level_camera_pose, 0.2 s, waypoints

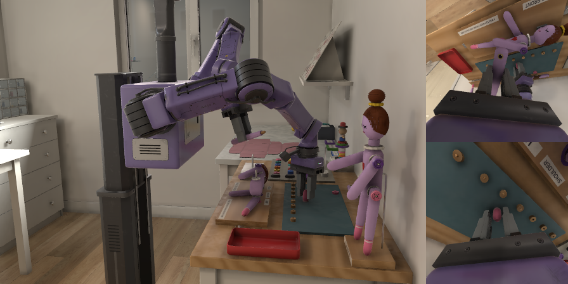R 288 403 1215, -1 100 0, -62 -1 78, 27. L 94 215 1210, 26 94 -22, 66 0 76, 22. Base. Camera 438, 0 19 98, 100 2 0
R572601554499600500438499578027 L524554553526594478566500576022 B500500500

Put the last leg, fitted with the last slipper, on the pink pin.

R572602554500600500438500578027 L523554553526594478566500576000
